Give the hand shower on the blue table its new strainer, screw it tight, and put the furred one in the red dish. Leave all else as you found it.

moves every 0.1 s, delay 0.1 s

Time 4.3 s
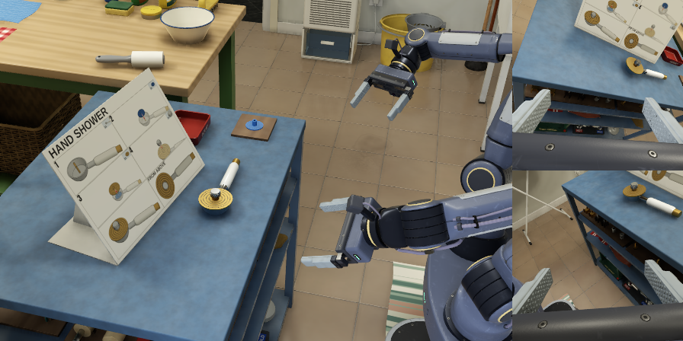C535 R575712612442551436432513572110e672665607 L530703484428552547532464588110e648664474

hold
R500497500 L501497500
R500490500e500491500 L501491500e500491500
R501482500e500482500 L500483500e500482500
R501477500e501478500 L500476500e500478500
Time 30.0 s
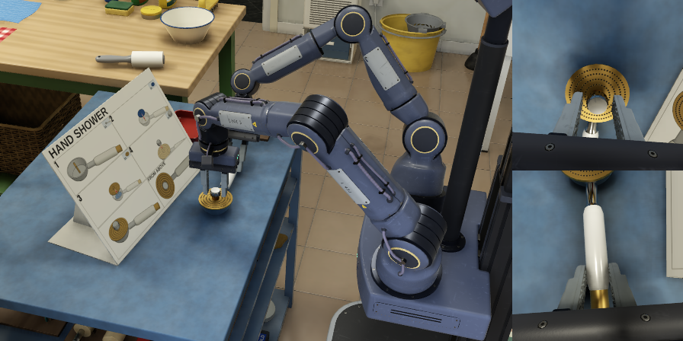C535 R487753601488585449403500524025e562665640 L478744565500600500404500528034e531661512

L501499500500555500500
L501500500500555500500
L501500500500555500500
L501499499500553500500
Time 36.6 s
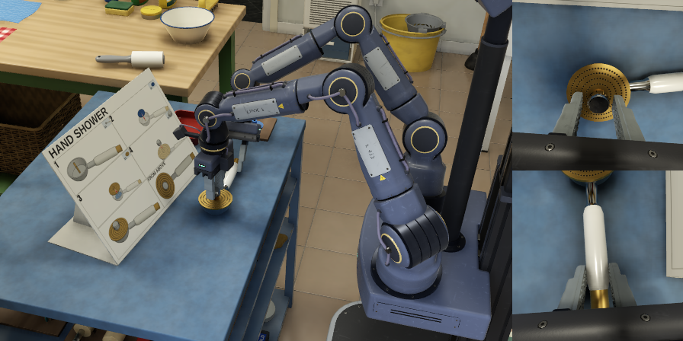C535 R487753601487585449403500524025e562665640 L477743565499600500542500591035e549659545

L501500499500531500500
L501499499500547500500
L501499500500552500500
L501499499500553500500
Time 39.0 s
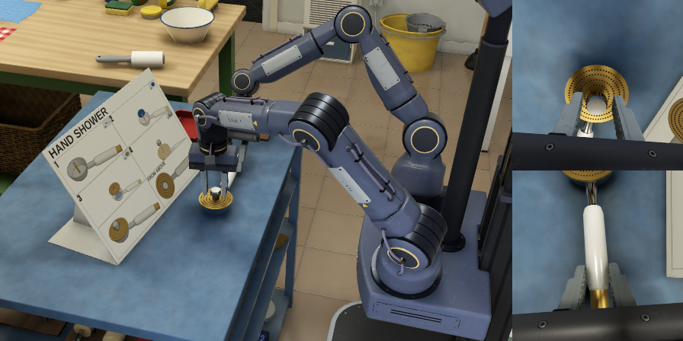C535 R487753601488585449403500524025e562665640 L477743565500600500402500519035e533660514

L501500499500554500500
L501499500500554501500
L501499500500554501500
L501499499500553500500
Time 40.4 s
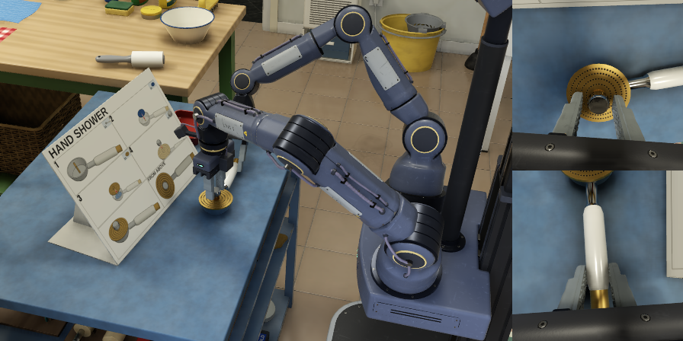C535 R487753601488585449403500524025e562665640 L478743565500600500549500587035e525667505

hold
hold
L501499500500500500465
hold
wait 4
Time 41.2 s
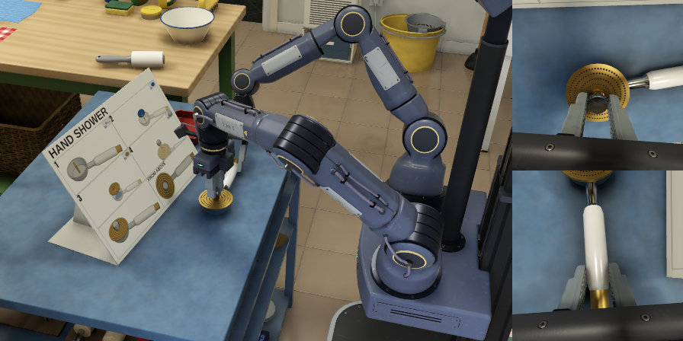C535 R487753601488585449403500524025e562665640 L478743565500600500549500587024e525667505

L500500499500490500500
L500500499500469500500
L500500499500453500500
L500500499500447500500
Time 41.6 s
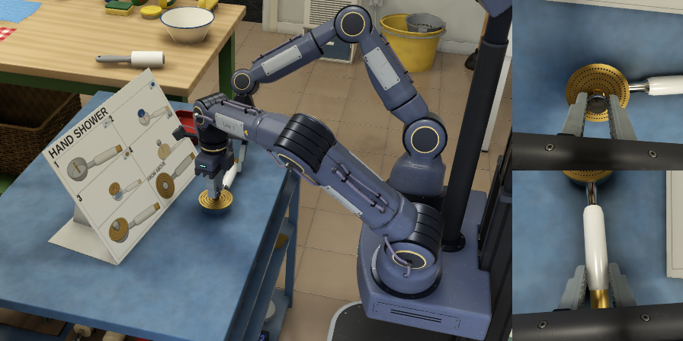C535 R487753601488585449403500524025e562665640 L478743565500600500531500595024e526666506

L500500500500447500500
L500500500500446500500
L500500500500448501500
L500500500500447501500
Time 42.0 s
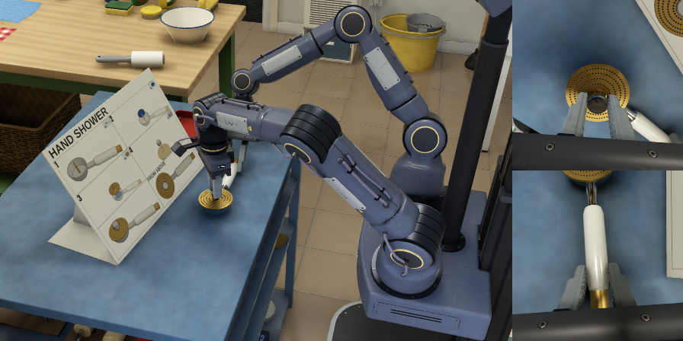C535 R487753601488585449403500524025e562665640 L478743565500600500454500589024e529663509

L501500500500446500500
L500500500500448500500
L500500500500447500500
L500500500500447500500
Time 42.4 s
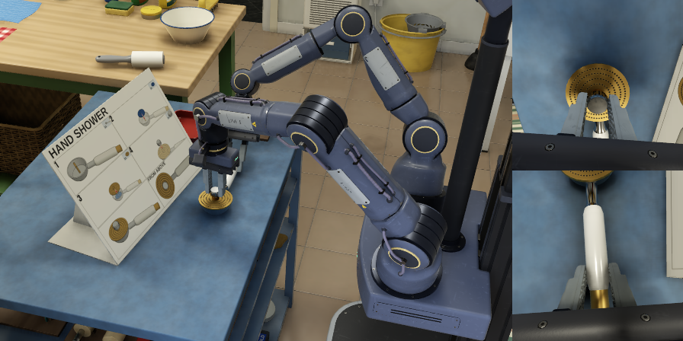C535 R487753601488585449403500524025e562665640 L478743565500600500404500529024e532661513

L501500500500447500500
L501500500500447500500
L500500500500448500500
L500500500500448500500
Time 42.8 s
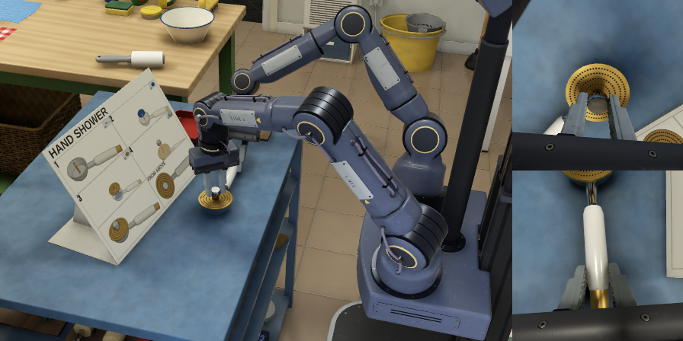C535 R487753601488585449403500524025e562665640 L478743565500600500412500452024e535659518

L500500500500446500500
L500500499500446500500
L500500499500447500500
L500500499500447500500
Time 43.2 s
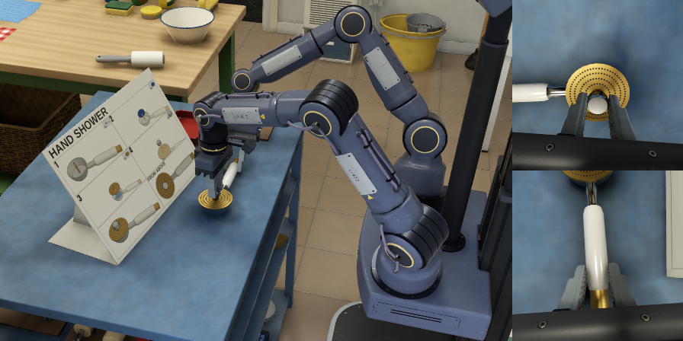C535 R487753601488585449403500524025e562665640 L478743565500600500472500404024e538657522

L500500499500448500500
L500500499500447500500
L500500499500446500500
L500500499499446501500
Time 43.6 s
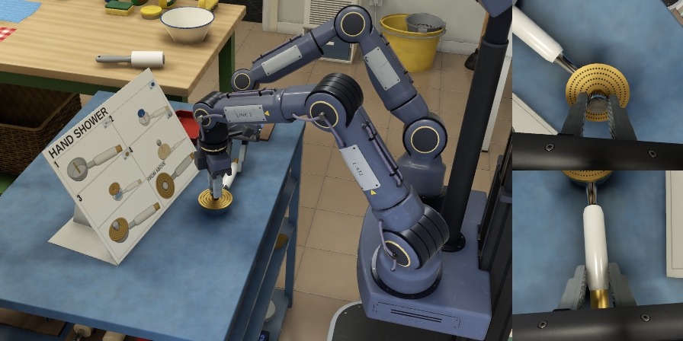C535 R487753601488585449403500524025e562665640 L478743565500600500549500413024e541656528

L500500499499446501500
L500499499500446500500
L501499499500447500500
L501499499500447500500
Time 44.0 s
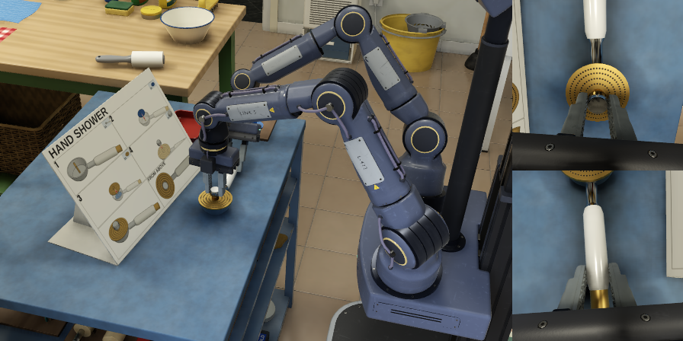C535 R487753601488585449403500524025e562665640 L478743565500600500597500474024e544656534

L501498499500447500500
L501498499500447500500
L501497499500447500500
L501498499500448500500
